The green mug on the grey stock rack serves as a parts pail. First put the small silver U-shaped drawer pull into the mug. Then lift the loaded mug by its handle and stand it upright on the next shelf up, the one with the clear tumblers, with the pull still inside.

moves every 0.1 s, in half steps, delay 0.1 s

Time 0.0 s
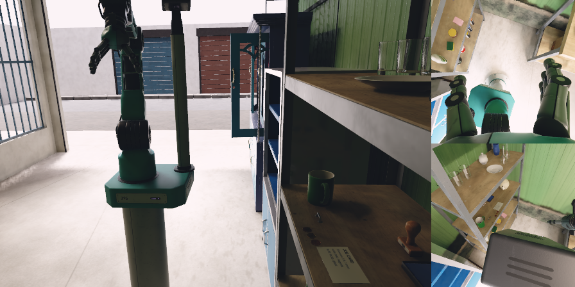C516 R431503473507586450405491471106t500436622i519562623m500562623r481562623

hold
R502502498500498500500t500503500i500496500m500496500r500496500
R507504495500496500500t500507500i500493500m500493500r500493500
R516510491500490502500t500510500i500490500m500490500r500490500
R527516487499482504500t500511499i500490499m500490499r500490499
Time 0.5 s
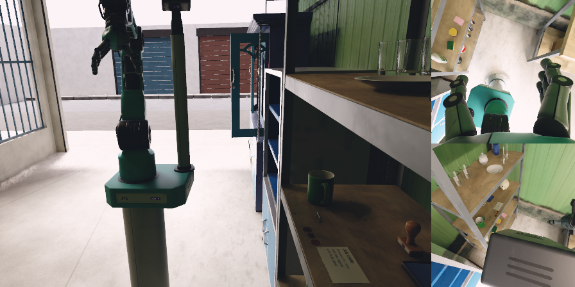C516 R432504472508586450405491470101t500441622i519557624m500557624r481557624

R542524483499476504500t500509499i500490499m500490499r500490499
R555532480499470506500t500508500i500489500m500489500r500489500
R563536479499464506500t500506500i500489500m500489500r500489500
R567538480499462506500t500506500i500488500m500488500r500488500
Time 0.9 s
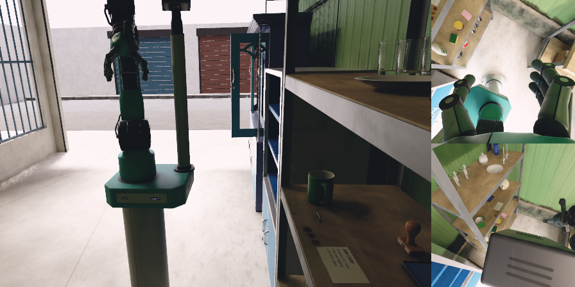C516 R441509468514586451413487452079t500451622i519544623m500544623r481544623

R569540480499460506500t500507500i500488500m500488500r500488500
R570540482497460508500t500508499i500488500m500488500r500488500
R570540482497460508500t500509499i500488500m500488500r500488500
R572540483495462505500t500510500i500488500m500488500r500488500
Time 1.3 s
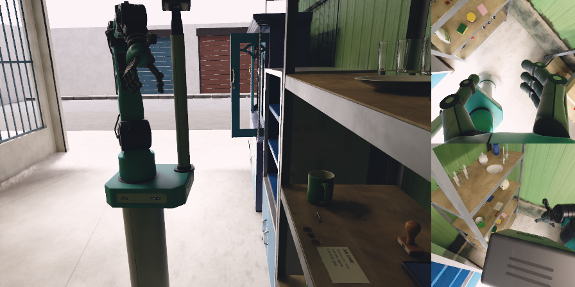C516 R456518464522587455431482430058t500458622i519531623m500531623r481531623

R572540483495462505500t500510500i500488500m500488500r500488500
R572540485495462505500t500510500i500495500m500495500r500495500
R572542483495460505500t500511500i500495500m500495500r500495500
R572542483493460505500t500511500i500496500m500496500r500496500
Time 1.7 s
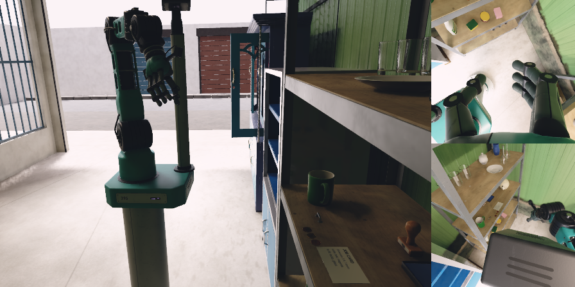C516 R471526460530587460454477414037t500468622i519520623m500520623r481520623

R572542483493462505500t500512500
R572542483493462505500t500503499
R572544483491462504500t500511497i500493498m500493498r500493498
R574546483491462502500t500502500i500499500m500499500r500499500
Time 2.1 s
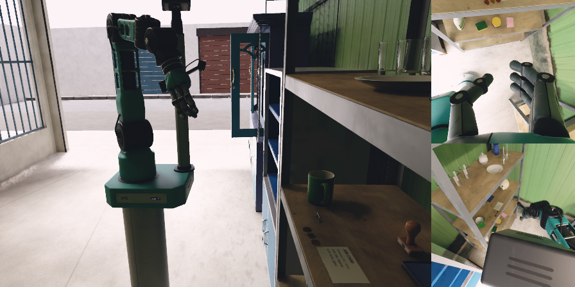C516 R486535457537586465481471406024t500478622i519516623m500516623r481516623

R572548483491462502500t500501500
R572550483491462504500t500507498i500498499m500498499r500498499
R570550486489462504500t500502500i500502500m500502500r500502500
R572552487489462504500t500501501
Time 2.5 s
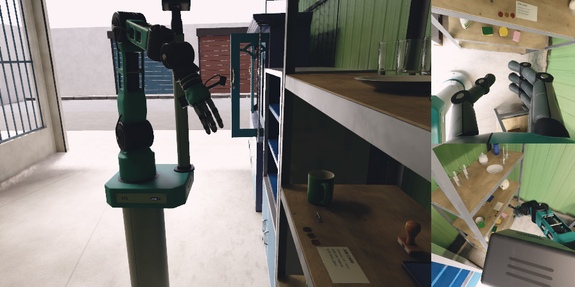C516 R502545453543585471508464407016t500483620i519513622m500513622r481513622

R571552489489462502500i500503501m500503501r500503501
R573552489489462502500
R571552491487462502500
R570554493487462502500
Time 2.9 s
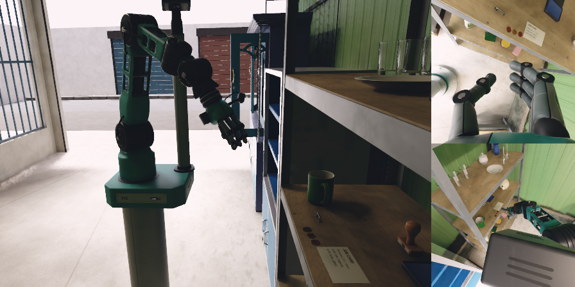C516 R517556451549584477534458416019t500482622i519516623m500516623r481516623

R570554495487464502500
R570554495486464501500
R570554497486462499500
R570556495486462499500
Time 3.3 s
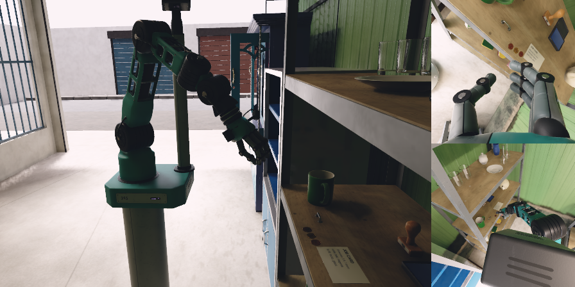C516 R532568449553583483555451433019t500482622i519516623m500516623r481516623

R570556495484464499500
R570556497484464497500
R568556496482464497500
R567558498482466497500
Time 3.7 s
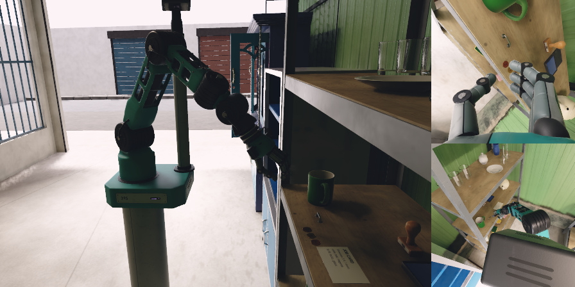C516 R547580448557581489570444455019t500482622i519516623m500516623r481516623

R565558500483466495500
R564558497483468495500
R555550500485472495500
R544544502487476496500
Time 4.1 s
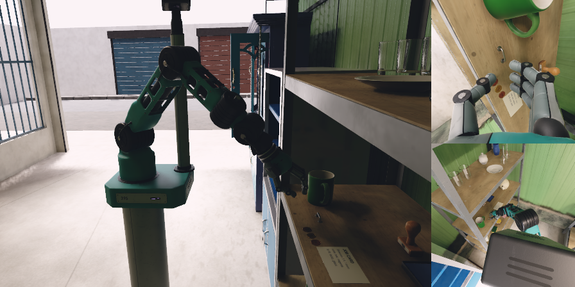C516 R562593448562578493577438484019t500482622i519516623m500516623r481516623

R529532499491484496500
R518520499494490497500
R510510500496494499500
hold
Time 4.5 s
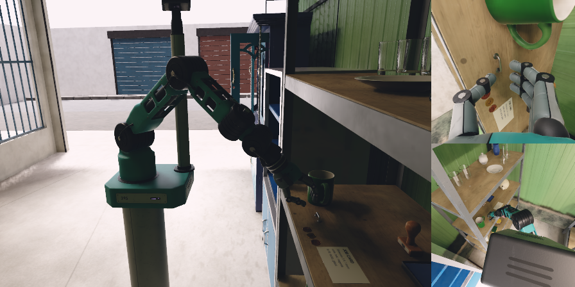C516 R567597448564577495576436493019t500482622i519516623m500516623r481516623

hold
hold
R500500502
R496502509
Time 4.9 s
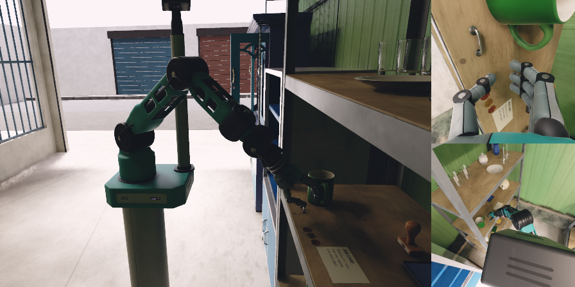C516 R567598448564577495577436494019t500482622i519516623m500516623r481516623

R492504521
R488510534500502502500
R486514542501502504500
R487516536501502504500
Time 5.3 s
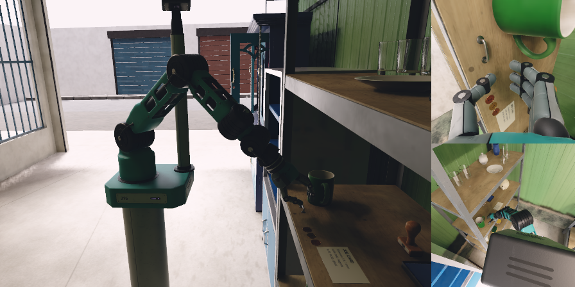C516 R565599454563577494577437494019t500482622i519516623m500516623r481516623

R491512525
R496508513500500502500
hold
hold
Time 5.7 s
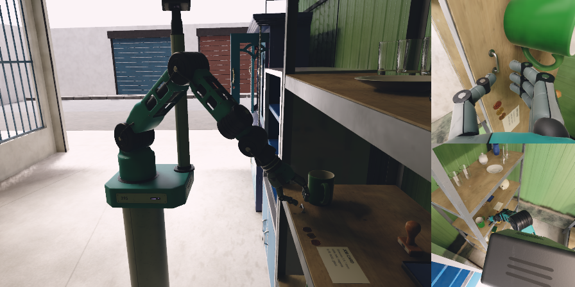C516 R564601458562579495578438493019t500482622i519516623m500516623r481516623

hold
R502502500
R504504503500498500500
R505506505
R505506505500498500500
R505508507500498500500
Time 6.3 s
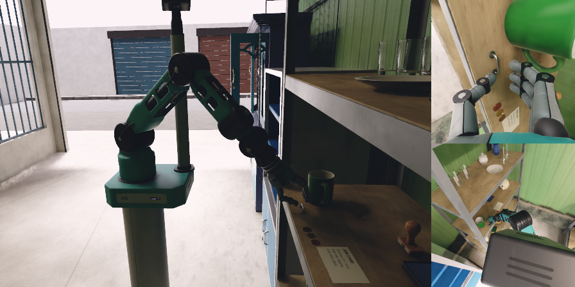C516 R564602459562579495578438494019t500482622i519516623m500516623r481516623

R505508507500496500500
R505508505
R504508503
R502510500
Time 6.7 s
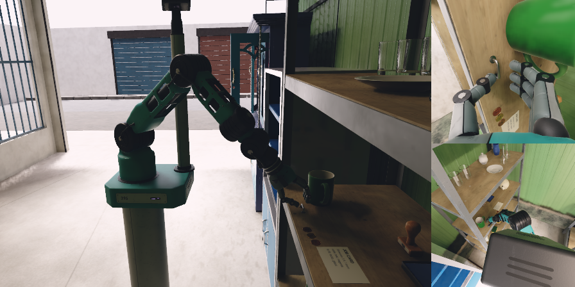C516 R565604460562579496578438495019t500482622i519516623m500516623r481516623

R502512500
R502512500
R502512500
R502512498
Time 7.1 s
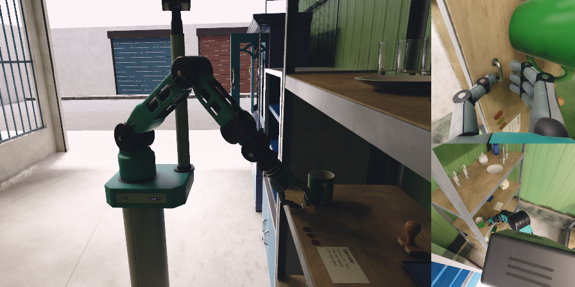C516 R566606460562579496578438495019t500482622i519516623m500516623r481516623

R500500500
hold
hold
hold
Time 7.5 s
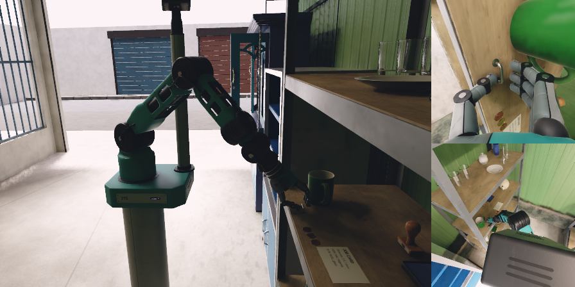C516 R566607460562579496578438495018t500483622i519516623m500516623r481516623

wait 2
R500506500t500501500i500499500m500499500r500499500
R500512500t500503500
R500516500t500506498i500497499m500497499r500497499
R500516500t500505498i500496499m500496499r500496499
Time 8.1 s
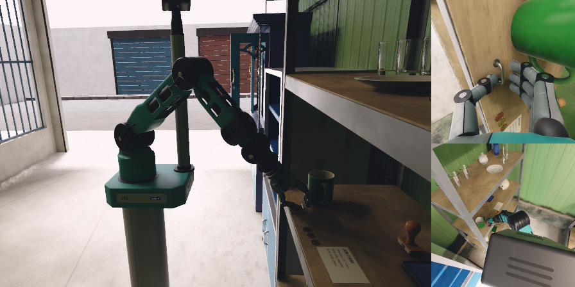C516 R566608460562579496578438495014t500487621i519515623m500515623r481515623

R500514500t500506497i500494498m500494498r500494498
R500512500t500505499
Ri500496499m500496499r500496499
hold
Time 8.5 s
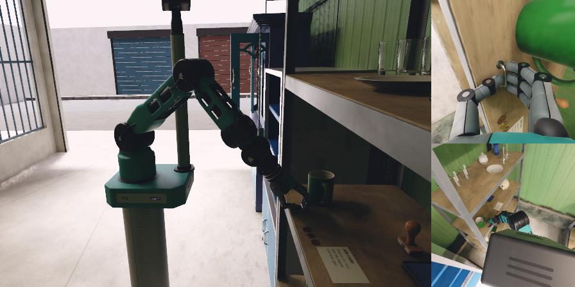C516 R566609460562579496578438495002t500494617i519511622m500511622r481511622

Ri500496500m500495499r500497500
Rt500501500i500496499
Rm500494498
Rt500502500i500496499r500497499
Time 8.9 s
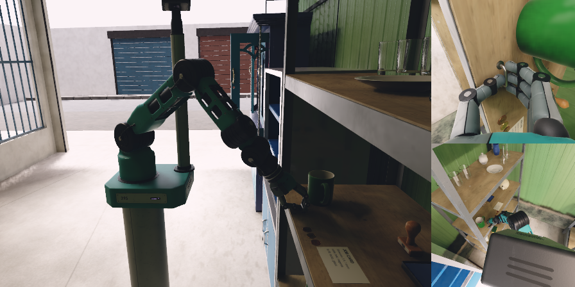C516 R566610460562579496578438495001t500495618i519510622m500511622r481509622

Rm500495499
R500502500t500501501r500498500
R500500500t500500501i500497499
R500490502504502501500m500496499r500499500
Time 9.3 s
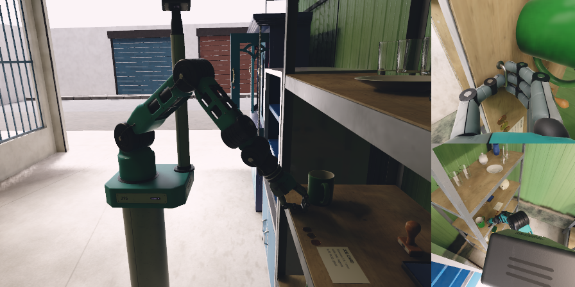C516 R566609460562579496578438495001t500495618i519510622m500511623r481509622

R499480504506506501500t500501500m500495498r500498499
R499464504510512500500i500498500m500496499
R499454508516518499500i500499500
R498442510523522498500t500503499r500499500
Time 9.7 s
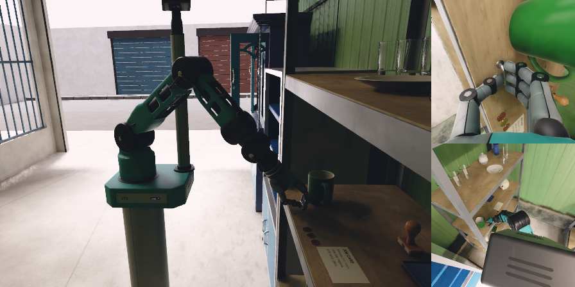C516 R566605461561579497578439489002t500494619i519508622m500510623r481508622

R498436512527524499500
R498432512527526497500
R498434512527528497500
R503440515527526499500
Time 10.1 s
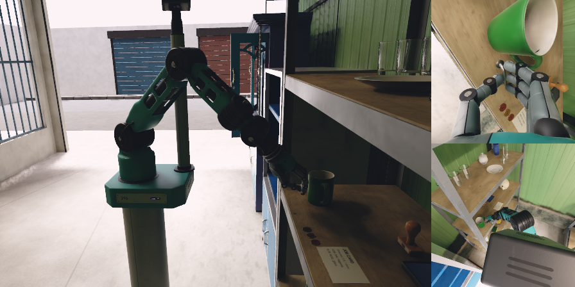C516 R565592463562578500573441465002t500494620i519509622m500510623r481508622

R513448517527526499500
R527462521527526497500
R538474523527526497500i500499500
R550484525527526499500
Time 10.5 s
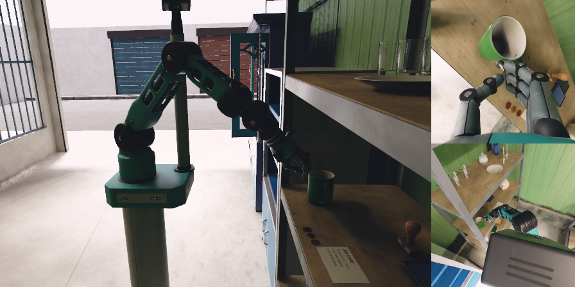C516 R568582467564577503563450441002t500494620i519509622m500510623r481508622

R556492527527526499500
R552498526523524498500
R543498520519520497500t500504499
R530498514513514498500
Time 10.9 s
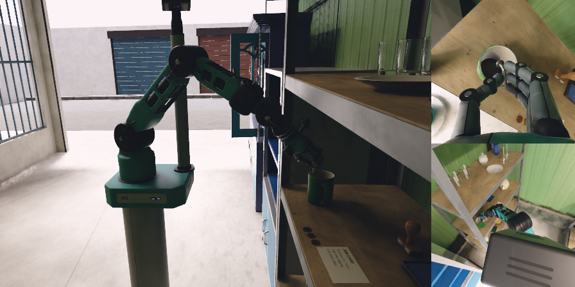C516 R578579472565576505550462422002t500494620i519509623m500510623r481508622

R519498508508508499500t500504498
Rm500496499
hold
R500500500
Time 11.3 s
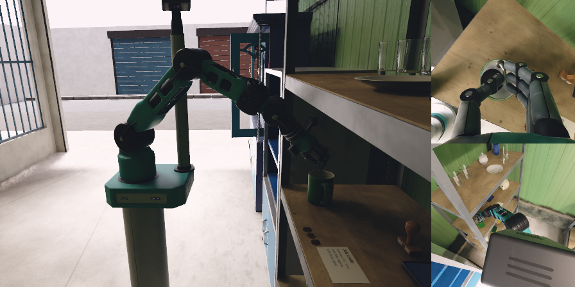C516 R583579474566575505544467417001t500494620i519509623m500510623r481508622

hold
hold
R500504500
R500508500502502500500
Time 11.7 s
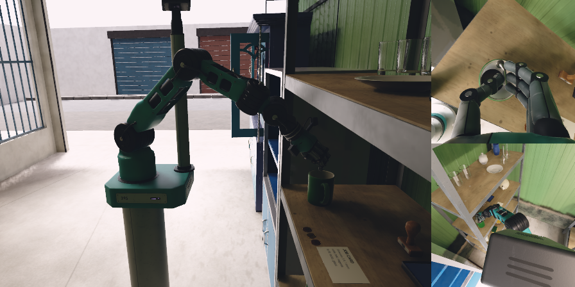C516 R583579474566575505544467417001t500494619i519509623m500510623r481508622

R502516500504504501500
R502522498506506503500
R502526498506508503500
R502524500506508503500
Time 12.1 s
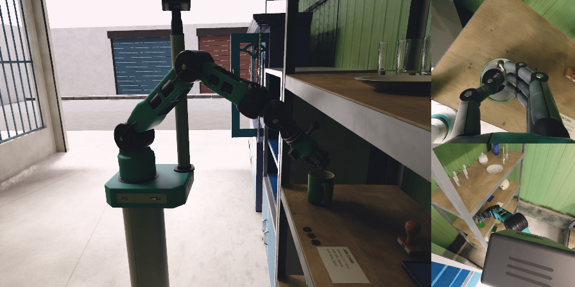C516 R583583474565576506542470414001t500494619i519509623m500510623r481508622

R502520500
R502512500502502502500t500503499r500499500
R500504500t500501500i500499500m500499500
Rt500499500i500501500m500501500r500501500
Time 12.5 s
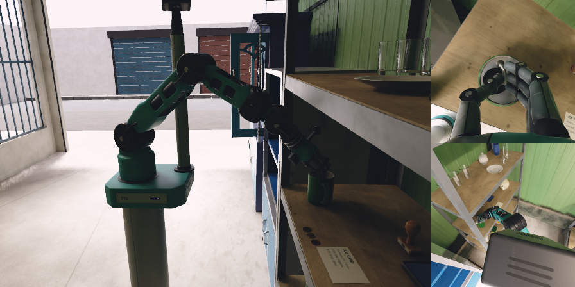C516 R584586474564577505540473412001t500494620i519509623m500510623r481509623

hold
Rt500499500i500501500m500501500r500501500
Rt500499500i500502500m500501500r500502500
Rt500497500i500503500m500503500r500503500
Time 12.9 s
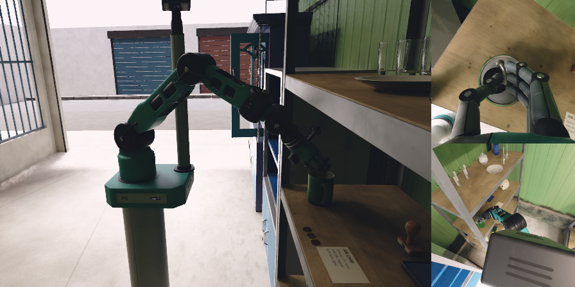C516 R584586474564577505540473412004t500493620i519510623m500512624r481510623

Rt500496501i500503500m500502500
Rt500494501
Rr500502500
Rt500496501i500501500
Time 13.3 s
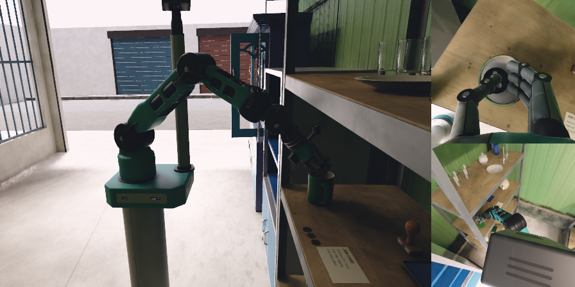C516 R584586474564577505540473412010t500489620i519513623m500514624r481512623

Rt500497501
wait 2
R500494498502502498500
R499486496505502495500
R496476491510504490500
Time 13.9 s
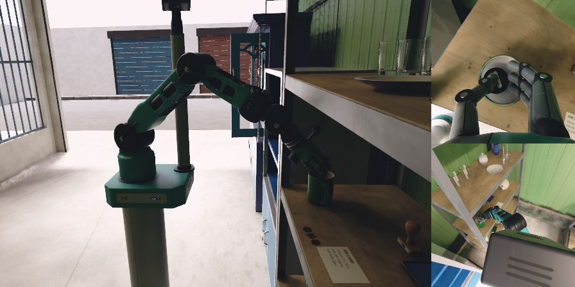C516 R584586474564576505539473412013t500486621i519513623m500514624r481513623

R490470486515506486500t500498500i500502500m500502499r500502500
R486472475519506483500t500495500i500505500m500505499r500505500
R480480464522508480500
R474496453524510478500m500503500
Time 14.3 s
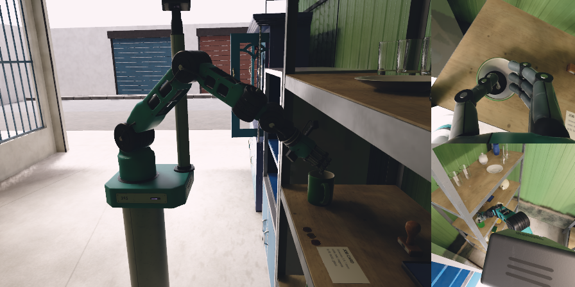C516 R582580471571569510534478408016t500484622i519515623m500515623r481515623

R473510446524508478500
R473526446524508478500
R474534451524508478500
R479540460520508481500
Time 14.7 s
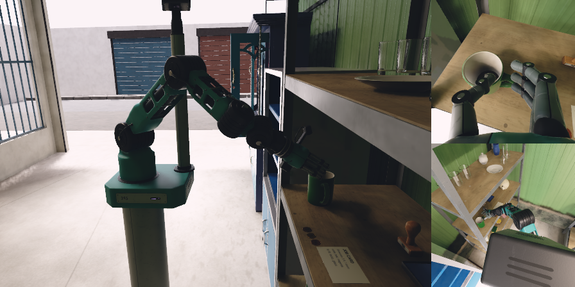C516 R577581460582555516525490404022t500481622i519518623m500518623r481518623

R482544466517506485500
R489536482512504490500
R492524488507502493500
R497510495
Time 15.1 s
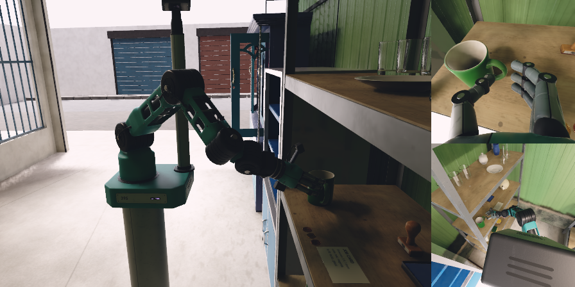C516 R573590454588543518520500402022t500481622i519518623m500518623r481518623

R499504496
hold
hold
R506504503
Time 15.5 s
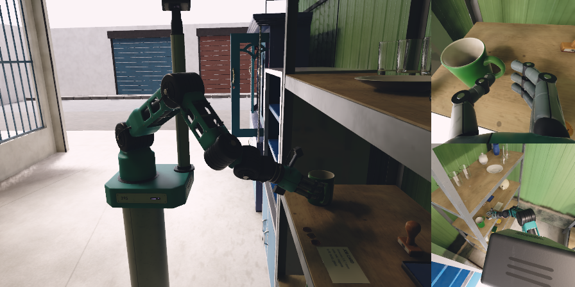C516 R573591453589542518520500402022t500481622i519518623m500518623r481518623

R511508504
R520514504
R524518504
R525518507500498500500
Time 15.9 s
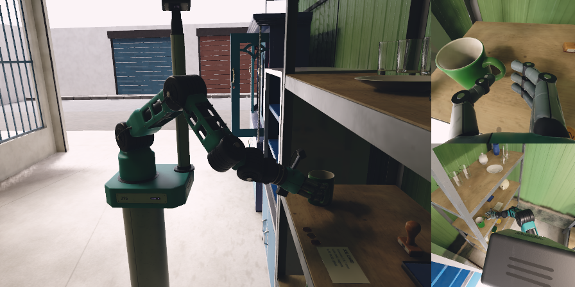C516 R576593454589542518520500402022t500481622i519518623m500518623r481518623

R523514506
R522512504
R520510504
R514508503
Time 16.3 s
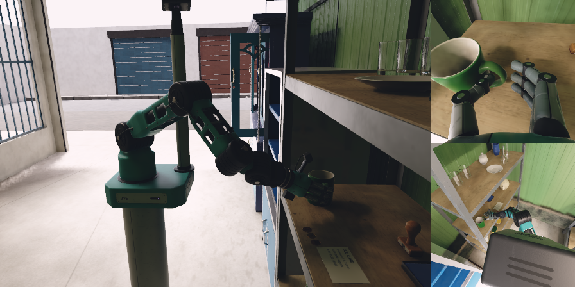C516 R580596455589542519521500402022t500481622i519518623m500518623r481518623

R510504502
hold
hold
hold
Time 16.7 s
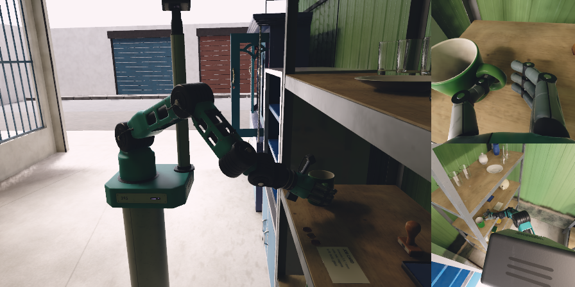C516 R582597455589542519521500402022t500481622i519518623m500518623r481518623

Rt500503500i500497500m500497500r500497500
Rt500505500i500495500m500496500r500496500
Rm500496500
Rt500505500i500495500m500496500r500496500
Rt500505500i500495500m500496500r500496500
Ri500495500m500496500r500496500
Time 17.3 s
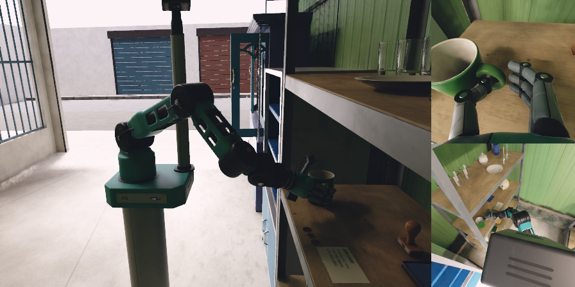C516 R582597455589542519521500402014t500485622i519514623m500514623r481515623

Rt500505500i500495500m500496500r500496500
Rt500505500i500495500m500495500r500496500
Rt500499500i500495500m500501500r500496500
Rt500499500i500495500m500501500r500496501
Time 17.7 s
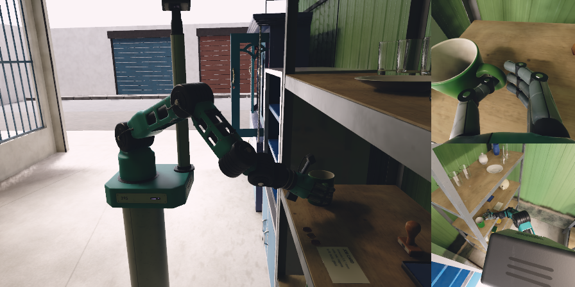C516 R582597455589542519521500402008t500489622i519508623m500511623r481510623

Ri500496500r500496501
Rr500495500
Rt500505498i500498499m500497499r500498499
Rt500512495i500496498m500493498r500495497
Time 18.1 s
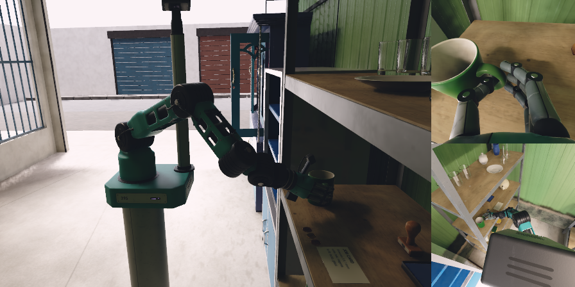C516 R582597455589542519521500402008t500488622i519503623m500511623r481506624

Rt500513494i500495497m500493497
Rt500512494m500493497r500494496
Rt500514493i500495497m500492497r500492496
Rt500516492i500494497m500491496r500491496
R500496500t500517491i500493497m500490496
R500492500t500519489i500492496m500489495r500490495
R500484500t500521488i500491496m500487495r500488495
R500476500t500522487i500491495m500487494r500488494
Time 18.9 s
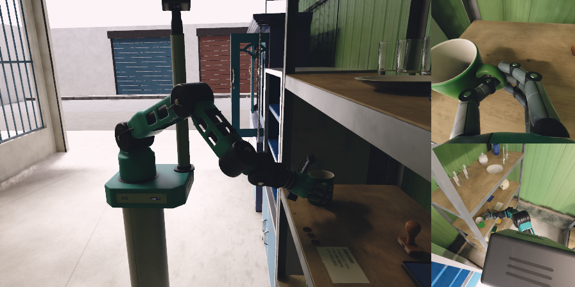C516 R582596455589542519521500402005t500491621i519501622m500510623r481506623

R500474500i500492496r500487494
R500480500i500493496
R498486500
hold
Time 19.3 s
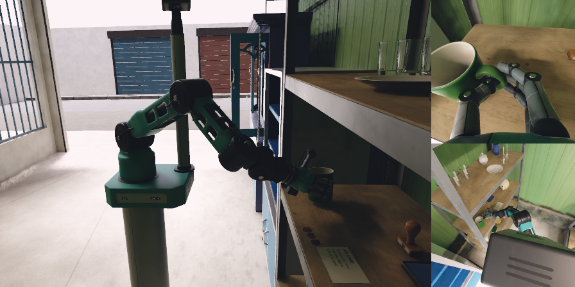C516 R582592455589542519521500402005t500491621i519500621m500510622r481506623

hold
hold
R494494499502502500500
R484488497502504500500
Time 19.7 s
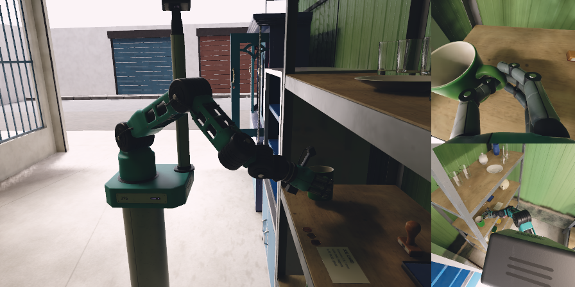C516 R582591455589542519521500402005t500491621i519500621m500510622r481506623

R467474490504508501500
R452464485504512501500
R435450480504518501500
R421444475504520501500
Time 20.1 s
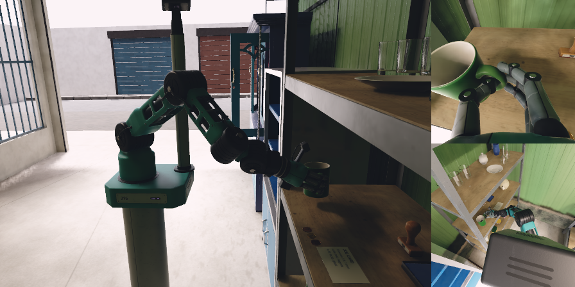C516 R576586453589542514515501401005t500491621i519500621m500510622r481506623

R413436474504522501500
R411434474506522501500
R409432473506522501500
R410434471506522501500
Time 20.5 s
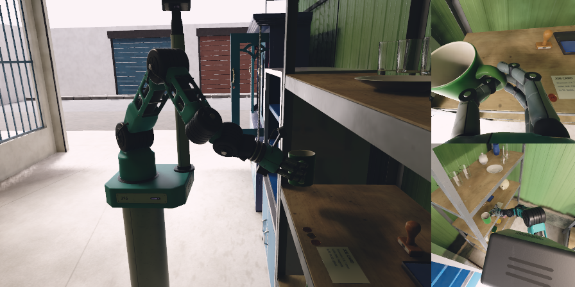C516 R559574448590543501500504400005t500491621i519500621m500510622r481506623

R412434472504522501500
R415432474504522501500
R423428476504522501500
R433422478504520501500
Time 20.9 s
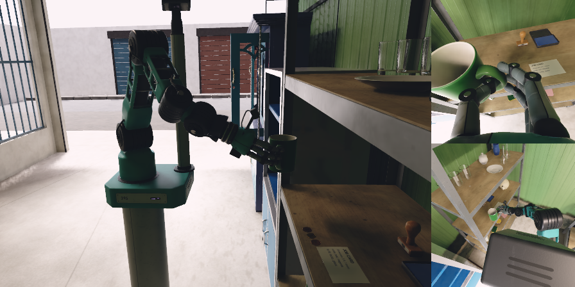C516 R540560442589543488484506402004t500491621i519500621m500510622r481506623

R450412483504514501500
R466402486504512501500
R482394489502510498500
R491388492500508498500
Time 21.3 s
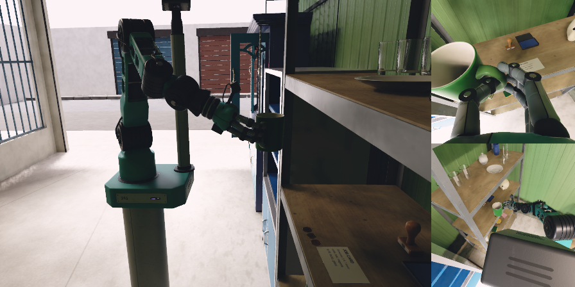C516 R529542438587544478472508404004t500491621i519500621m500510622r481506623

R495386493500506498500
R497384493502506500500i500494497m500486494
R499384492502506500500
R503386494500506498500
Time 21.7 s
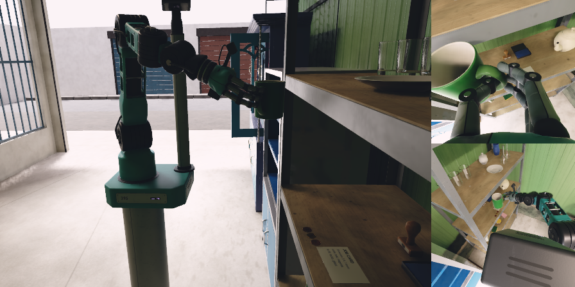C516 R527519436586544473467508406004t500491621i519500621m500510622r481506623

R511394496
R527404499500504498500
R547422500
R562440505
